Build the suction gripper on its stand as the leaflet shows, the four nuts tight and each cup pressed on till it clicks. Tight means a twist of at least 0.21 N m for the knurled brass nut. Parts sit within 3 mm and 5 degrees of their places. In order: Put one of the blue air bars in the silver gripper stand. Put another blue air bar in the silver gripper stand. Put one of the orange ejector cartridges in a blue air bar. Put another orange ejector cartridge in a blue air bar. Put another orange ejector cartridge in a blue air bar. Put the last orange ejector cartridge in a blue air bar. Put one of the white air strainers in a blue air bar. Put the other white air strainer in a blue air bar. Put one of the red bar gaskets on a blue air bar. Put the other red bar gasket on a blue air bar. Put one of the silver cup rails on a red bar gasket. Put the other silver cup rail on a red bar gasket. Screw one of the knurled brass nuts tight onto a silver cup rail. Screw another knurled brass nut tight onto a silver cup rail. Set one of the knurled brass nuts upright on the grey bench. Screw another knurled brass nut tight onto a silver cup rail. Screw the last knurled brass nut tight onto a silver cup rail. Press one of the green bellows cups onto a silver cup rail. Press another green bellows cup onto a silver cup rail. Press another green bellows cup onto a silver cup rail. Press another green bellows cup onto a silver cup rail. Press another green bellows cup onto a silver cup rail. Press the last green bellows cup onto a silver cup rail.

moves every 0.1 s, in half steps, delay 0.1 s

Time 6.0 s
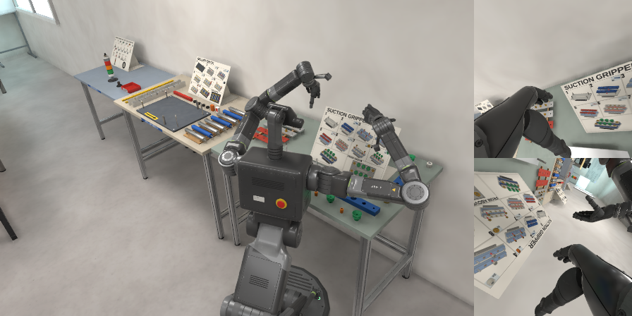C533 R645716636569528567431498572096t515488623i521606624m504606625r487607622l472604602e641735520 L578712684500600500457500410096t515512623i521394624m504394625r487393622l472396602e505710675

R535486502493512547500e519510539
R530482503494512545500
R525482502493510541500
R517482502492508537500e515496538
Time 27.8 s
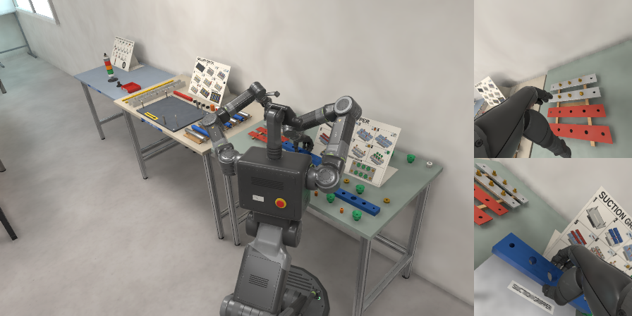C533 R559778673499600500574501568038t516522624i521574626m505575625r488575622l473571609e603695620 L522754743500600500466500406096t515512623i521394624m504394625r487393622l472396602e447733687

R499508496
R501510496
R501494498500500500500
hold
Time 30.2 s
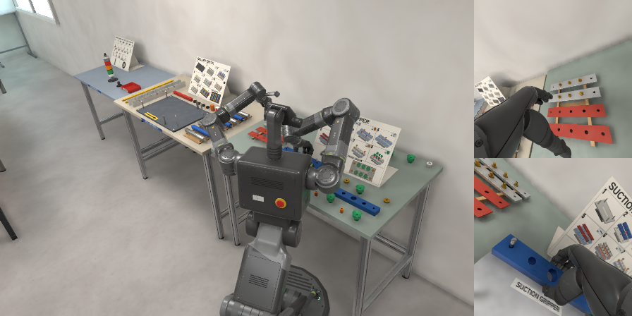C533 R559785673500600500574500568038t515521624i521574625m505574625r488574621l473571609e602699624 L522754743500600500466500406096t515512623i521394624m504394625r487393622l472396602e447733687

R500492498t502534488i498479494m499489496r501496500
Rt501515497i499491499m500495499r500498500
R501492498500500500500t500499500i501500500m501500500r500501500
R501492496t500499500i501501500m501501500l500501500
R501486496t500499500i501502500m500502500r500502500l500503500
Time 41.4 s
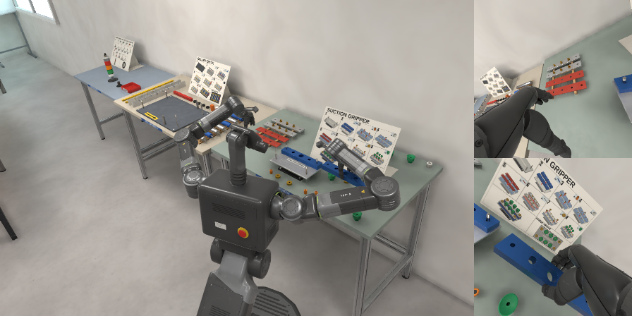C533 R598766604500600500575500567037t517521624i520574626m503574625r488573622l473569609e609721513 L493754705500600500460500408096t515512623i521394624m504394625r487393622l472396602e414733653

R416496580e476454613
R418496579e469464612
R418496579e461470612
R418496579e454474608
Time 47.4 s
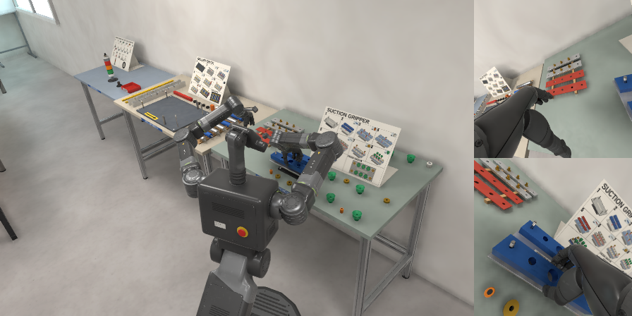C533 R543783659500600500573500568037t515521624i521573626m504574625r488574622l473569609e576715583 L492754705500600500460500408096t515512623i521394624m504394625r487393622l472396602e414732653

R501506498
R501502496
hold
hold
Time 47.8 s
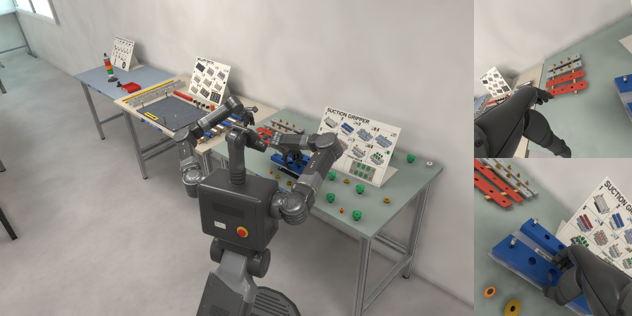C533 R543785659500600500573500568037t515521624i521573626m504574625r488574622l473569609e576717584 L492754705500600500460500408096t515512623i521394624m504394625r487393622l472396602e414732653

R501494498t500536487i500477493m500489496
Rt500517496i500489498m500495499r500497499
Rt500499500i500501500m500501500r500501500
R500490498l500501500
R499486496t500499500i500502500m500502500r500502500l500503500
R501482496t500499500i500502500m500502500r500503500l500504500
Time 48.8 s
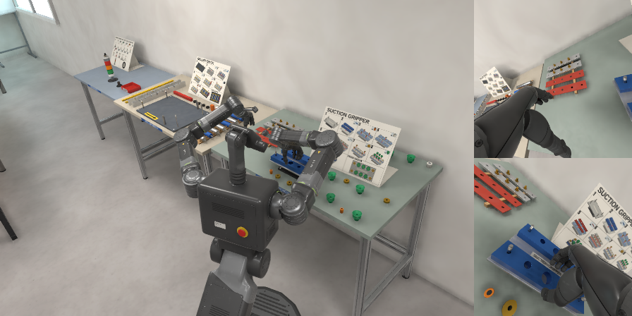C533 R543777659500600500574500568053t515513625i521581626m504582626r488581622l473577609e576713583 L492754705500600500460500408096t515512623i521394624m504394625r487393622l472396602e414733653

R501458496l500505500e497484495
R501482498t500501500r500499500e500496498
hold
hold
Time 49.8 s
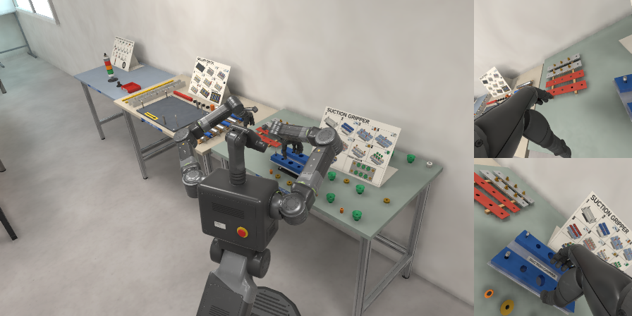C533 R543771659500600500573500568060t515509625i522586627m504584626r488578621l473583609e575709581 L492754705500600500460500408096t515512623i521394624m504394625r487393622l472396602e414733653

Rt500481497i502517497m502520499r502466451l506458463
Rr502482460l504474455
Rl501493469
Rl500500487
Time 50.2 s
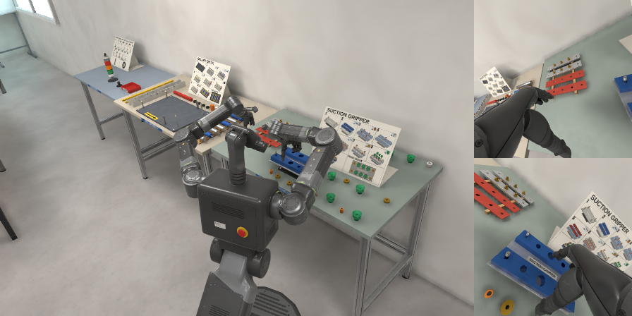C533 R543771659500600500573500568096t515489623i523602626m506605625r490539572l479538569e575709581 L492754705500600500460500408096t515512623i521394624m504394625r487393622l472396602e414733653

Rm500501500r500500498l501500498
Rr500500498l501500498
R502494493t500509502i501500500m500497500r500501497l500501497
R508482482500498500500t500515502i500494500m500491500
R518470463500492500500t500517501i500491499m500488500
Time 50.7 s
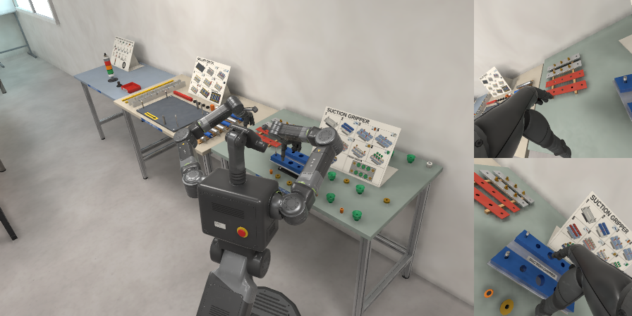C533 R543770659500600500573500568096t515492624i524600626m506605625r490540567l479539561e575709581 L492754705500600500460500408096t515512623i521394624m504394625r487393622l472396602e414733653

R534474434500478500500t500513500m500488500
R548486408500464500500t500511500i500492499m500488500
R556496390500450500500t500513500i500489500m500488500e601506379
R559500385500440500500t500515500i500486500m500488500e600520359
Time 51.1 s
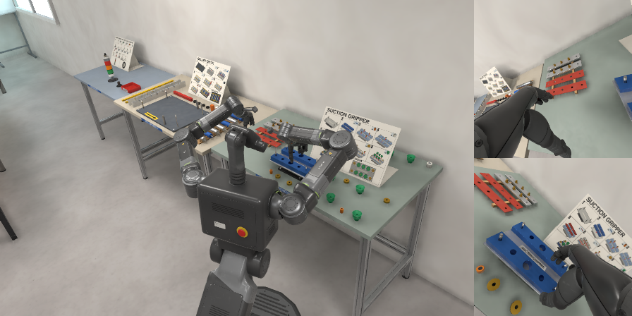C533 R550766645500600500559500580065t515509624i523590625m506589625r490540566l479539560e587707569 L492754705500600500460500408096t515512623i521394624m504394625r487393622l472396602e414733653

R557504386498434500500i500487500m500488500e591540349
R557508386498432500500t500503500i500488500m500488500e577554340
R553526395499434502500t500501500i500495500m500495500
R546548407500438502500t500502500i500496500m500495500
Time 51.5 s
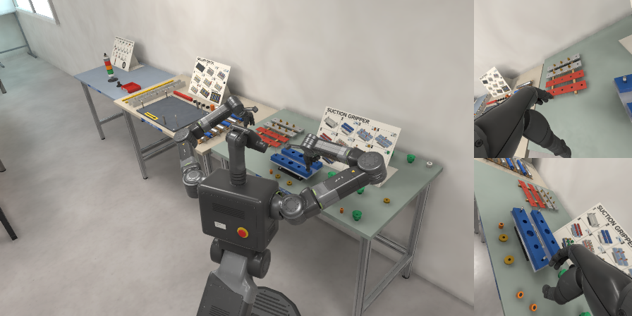C533 R562768621501600501517499599038t515521624i523573625m506574625r490540566l479539560e606714538 L492754705500600500460500408096t515512623i521394624m504394625r487393622l472396602e414733653

R532570437500450500500t501508499i500497500m500496499r500500499l500500499
R517576467500462500500t500501500i500498500m500498500r500501500l500499500
R505568488498474500500t501507498i500496499m500496499r500500499l500500499
R499554496498486500500t500498500i500501500m500500501r500500501l501500500
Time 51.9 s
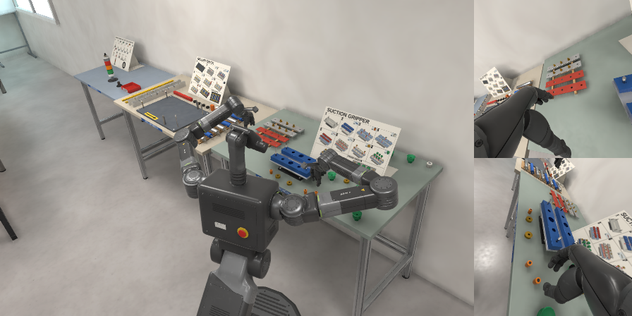C533 R568782610500600501483499599031t515525624i523570625m506571625r490540566l478539560e611728518 L493754705500600500460500408096t515512623i521394624m504394625r487393622l472396602e414733653

R498534499
R500520498t499496501
R500508498m500501500
R500504498
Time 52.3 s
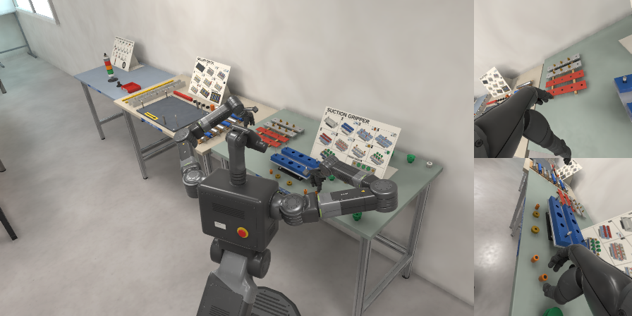C533 R568789610500600500480500598032t515523624i523571625m506570626r490540567l479539559e612731518 L492754705500600500460500408096t515512623i521394624m504394625r487393622l472396602e414733653

Rr500500499
R498500499
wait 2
R500498498
R500502498t500503500i500498500m500497500
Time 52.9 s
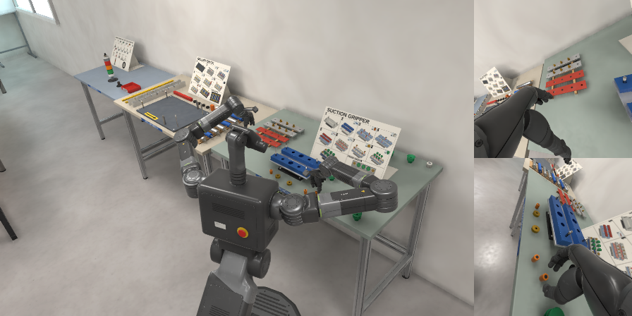C533 R568790610500600500480500598033t515523624i523571625m506571625r490540566l479539559e612731518 L492754705500600500460500408096t515512623i521394624m504394625r487393622l472396602e414733653

R498512500t500505500i500496500m500495500e501496504
R497524503500500498500i500496500m500495500
R497528503t500504500i500496500m500495500
R498526500t500504500i500496500m500495500
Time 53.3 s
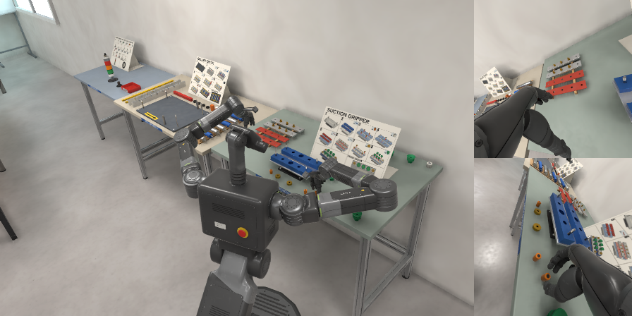C533 R568793610500600500480500598025t515527624i523567625m506566625r490540566l479539559e612731519 L492754705500600500460500408096t515512623i521394624m504394625r487393622l472396602e414733653

R500518498i500496500m500495500
R500508498t500504500i500496500m500495500
Rt500504500i500496500m500495500
Ri500496500m500495500
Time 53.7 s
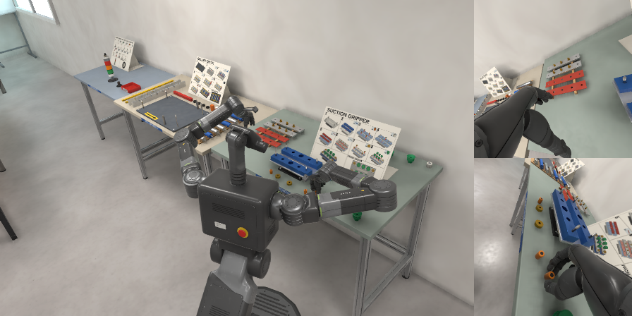C533 R568797610501600500480500598015t515531624i523563625m506560626r490540566l479539559e612733520 L493754705500600500460500408096t515512623i521394624m504394625r487393622l472396602e414733653

Rt500504500i500495500m500494500
Rt500499500i500495500m500497500
Ri500497500m500500499
R500500498t500505498i500499499m500498498
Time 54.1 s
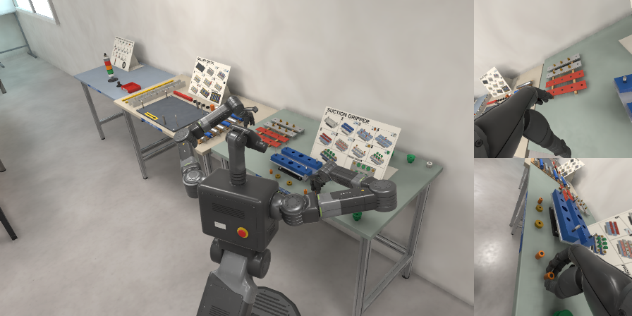C533 R568797610501600500480500598011t515532625i524558626m506556626r490540566l479539559e612733520 L492754705500600500460500408096t515512623i521394624m504394625r487393622l472396602e414733653

Rt501511497i500499499m500496498r500500497l500500498
Rt501507498i500500499m500497499
Ri499499499r500500497l500500497
Rt500505499i499497499m500496499r500500497
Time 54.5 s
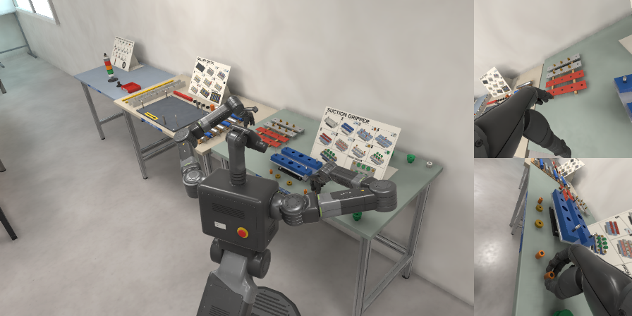C533 R568797610501600500480500598009t516534624i524559625m506556625r490540564l479539558e612733520 L492754705500600500460500408096t515512623i521394624m504394625r487393622l472396602e414733653

R498498500r500500497l500500498
R496500501l500501498
Rt500507498r500501498l500501498
Rr500501498
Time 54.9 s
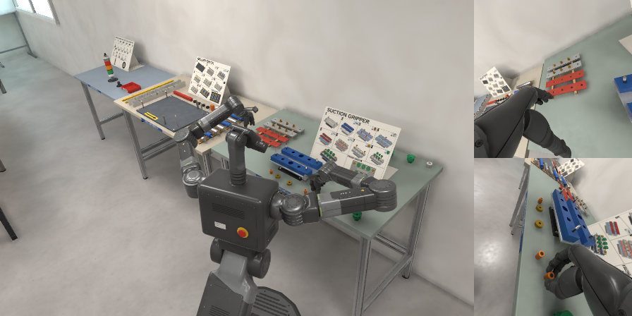C533 R568797611501600500480500598009t515533624i524558625m507555625r490540561l478540555e612733520 L492754705500600500460500408096t515512623i521394624m504394625r487393622l472396602e414733653

Rt500508498m499497498l500501498
Rt500509498m499496498r500501498
R500484498l500501498
R500456498r500501498
R498422500i499496499
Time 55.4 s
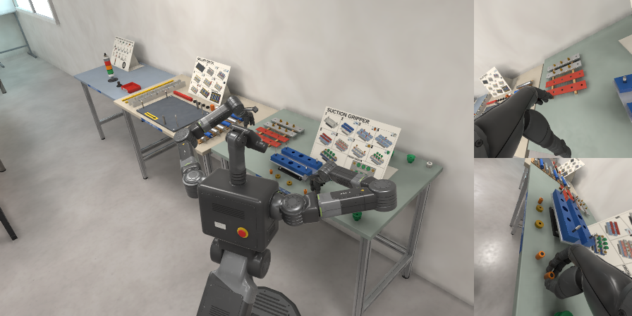C533 R568796611501600500480501598008t515534624i524559625m506555625r490541558l478541553e612733520 L492754705500600500460500408096t515512623i521394624m504394625r487393622l472396602e414733653

R498400500
R495392512r499501499l500500499e493456506
R491396531t500506498i500497499e492450527
R483416558500498500500m500497498e487450559
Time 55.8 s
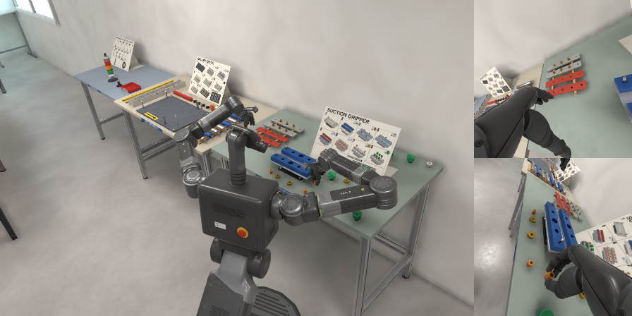C533 R568778611501600500480500598008t515534624i523559625m506556625r490542557l478542552e611727519 L492754705500600500460500408096t515512623i521394624m504394625r487393622l472396602e414733653

R476446582t500505498r500500501l501500501
R475472601i499498499
R472492605m500497499
R472500605t500507498i499497499
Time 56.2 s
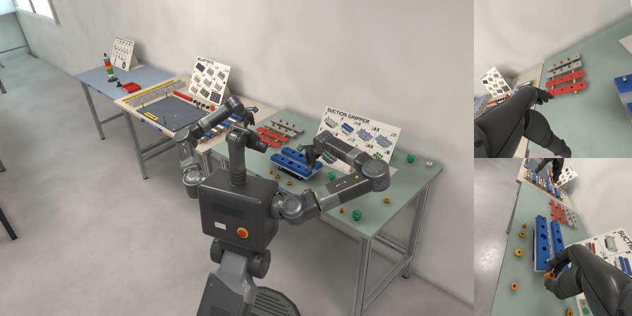C533 R564766627500600500479501598009t515533624i524559625m506556625r490542557l478542552e608718535 L492754705500600500460500408096t515512623i521394624m504394625r487393622l472396602e414733653

R472504605t500508498m500496499e461492602
R472504605m500496498r500501499e455496597
R472504605l500500499e452504592
R472508607e445514595
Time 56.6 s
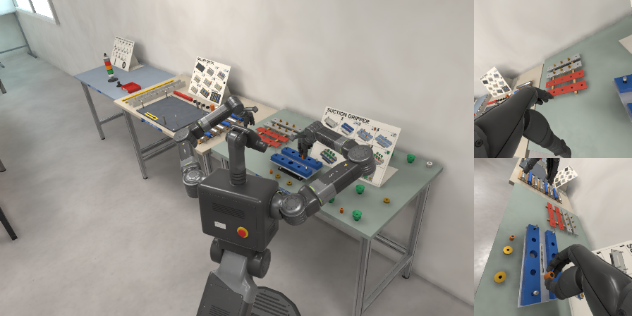C533 R558766650500600499479501598008t515534624i523559625m506556625r490542557l478542552e600716556 L492754705500600500460500408096t515512623i521394624m504394625r487393622l472396602e414733653

R472506607e437516591
R475510603e431522590
R478516596
R483526574
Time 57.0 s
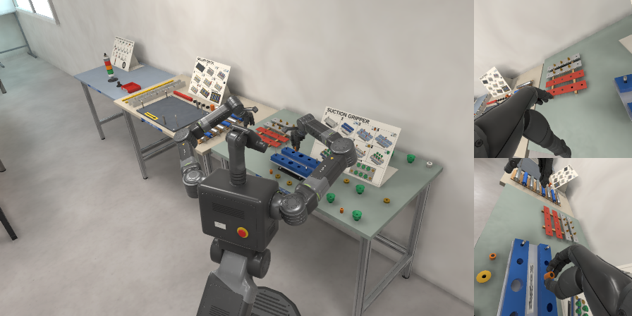C533 R552768672500600499479501598008t515534624i523559625m506556625r490543557l478542551e587719576 L492754705500600500460500408096t515512623i521394624m504394625r487393622l472396602e414733653

R490540544
R498538519
R503526503
R503512497
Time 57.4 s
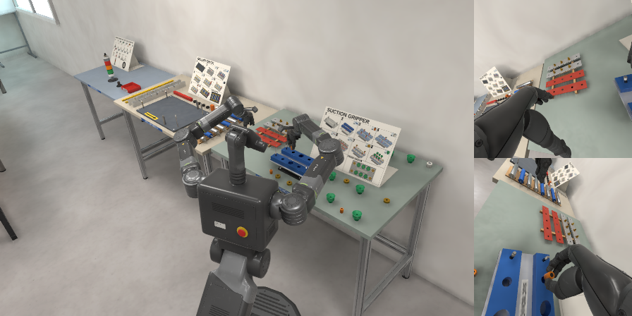C533 R549775683500600499479501598008t515534624i523559625m506556625r490543557l478542551e578725585 L492754705500600500460500408096t515512623i521394624m504394625r487393622l472396602e414733653

R501508496
R501504498
R501502498
hold
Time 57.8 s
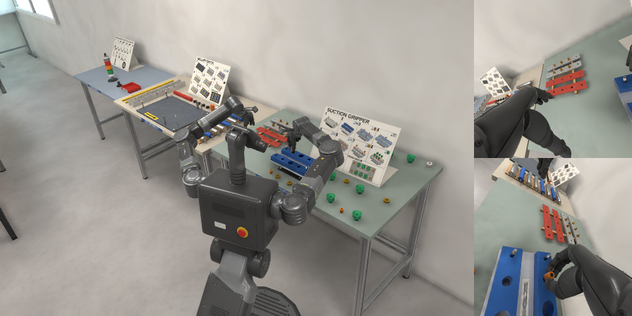C533 R549778683500600500479500598008t515534624i523559625m506556625r490543557l478542551e579727585 L492754705500600500460500408096t515512623i521394624m504394625r487393622l472396602e414733653

hold
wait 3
R501496496
hold
hold
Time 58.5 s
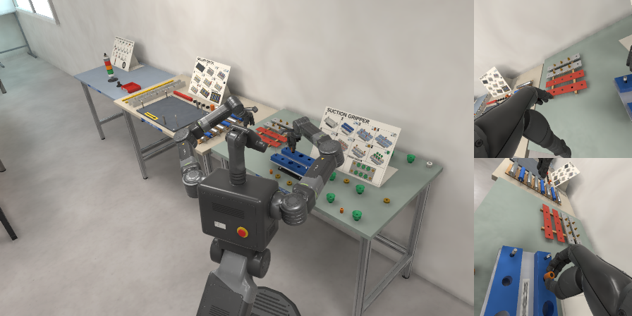C533 R549778683500600500479500598008t515534624i523559625m506556625r490543557l478542551e579727585 L492754705500600500460500408096t515512623i521394624m504394625r487393622l472396602e414733653

hold
R503498497
R507498496502502501500
R509500496
R505502497
R501502498
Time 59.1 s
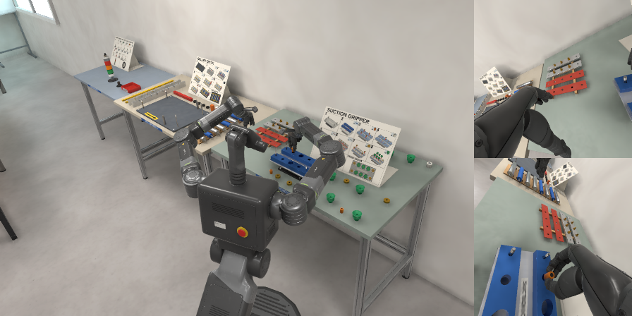C533 R550778683500600501480499598008t515534624i523559625m506556625r490543557l478542551e580727584 L492754705500600500460500408096t515512623i521394624m504394625r487393622l472396602e414733653

R500504498
R500504498
R499504496
R501502496
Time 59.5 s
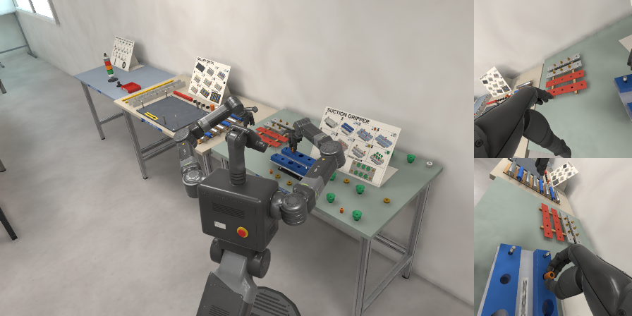C533 R550779683500600501480499598008t515534624i523559625m506556625r490543557l478542551e580727584 L492754705500600500460500408096t515512623i521394624m504394625r487393622l472396602e414733653

R501502496t499507498r500500499
R501502498
R501504498
R501504498
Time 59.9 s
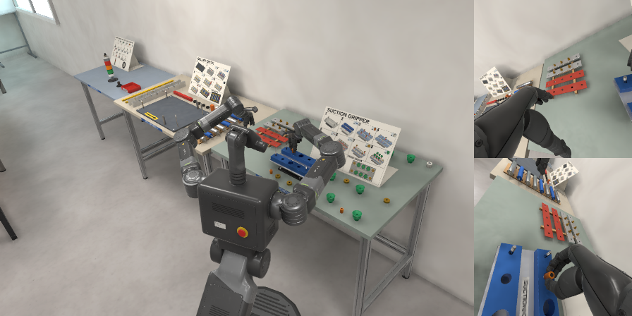C533 R550780683500600501480499598008t515534624i523559625m506556625r490543556l478542551e580728584 L492754705500600500460500408096t515512623i521394624m504394625r487393622l472396602e414733653

hold
hold
hold
R501494496t500503499i500498499m500498499
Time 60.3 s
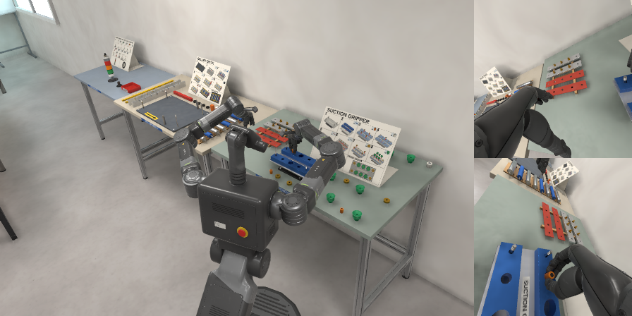C533 R550781683500600501480499598008t515534624i523559625m506556625r490543556l478542551e580728584 L492754705500600500460500408096t515512623i521394624m504394625r487393622l472396602e414733653

R501492496t501500500i500499500m500499500
R499490496t500499500i500501500m500501500
R500488498t500499500i500502500m500502500
R501484498t499498500i500503500m500503500
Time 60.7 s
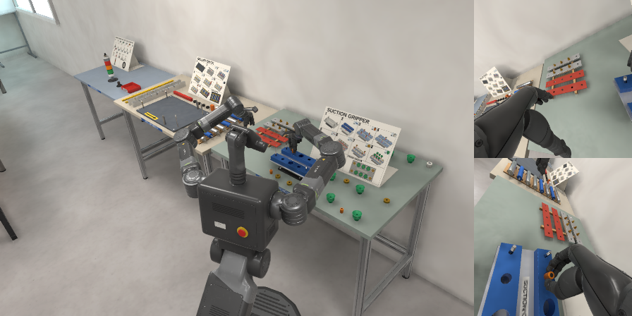C533 R550780683500600501480499598011t515532624i524560625m506557625r490543556l478542551e580728584 L492754705500600500460500408096t515512623i521394624m504394625r487393622l472396602e414733653

R501476498t500497500i500503500m500503500e494486501
R501456496t500492500i500508500m500511500r500499504l500499503
R502438489t500492500i500509500m500512500
R513430460i500507500r500498507l501498506
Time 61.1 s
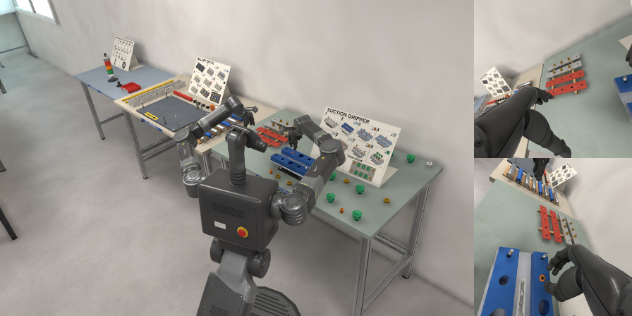C533 R550773683500600501480499598022t515527624i524566625m506564625r490542558l478541552e579725584 L492754705500600500460500408096t515512623i521394624m504394625r487393622l472396602e414733653

R528438428
R541464398r500501503l500500503e573468417
R546496382r500500502l500500502e576482404
R548514375r500500502l500500502e575496394
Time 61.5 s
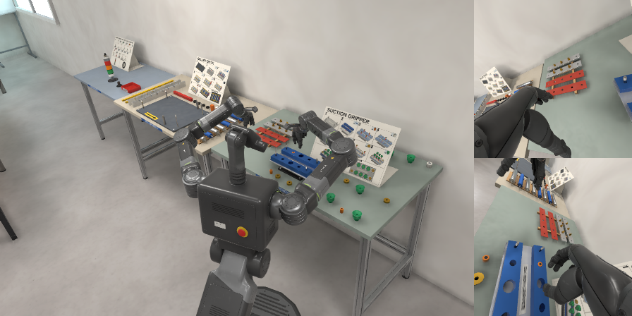C533 R556764668500600501480499598033t515523624i524571625m506571625r490542563l478540557e589718573 L492754705500600500460500408096t515512623i521394624m504394625r487393622l472396602e414732653

R546524374r500499502e568512395
R546522376e558512390
R546520376r500499501
R546522374496500501500
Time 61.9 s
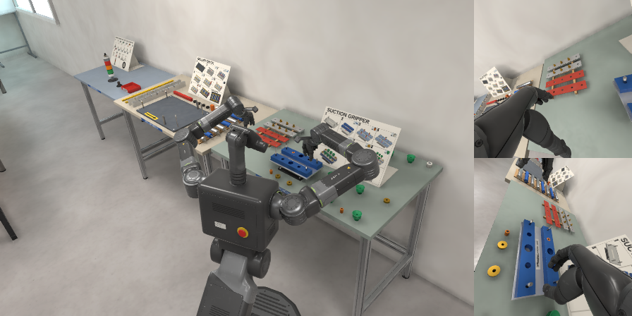C533 R566768643500600502480498598033t515523624i524571625m506571625r490541565l478539559e603718550 L492754705500600500460500408096t515512623i521394624m504394625r487393622l472396602e414733653

R546524374
R546522376
R546522376
R546522376
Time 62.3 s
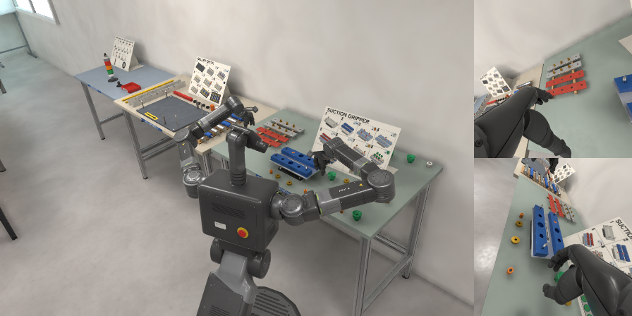C533 R576773617500600501480499598033t515523624i524571625m506571625r490540566l478539559e611725524 L492754705500600500460500408096t515512623i521394624m504394625r487393622l472396602e414733653

R546522376
R545522378
R542524381
R538530394
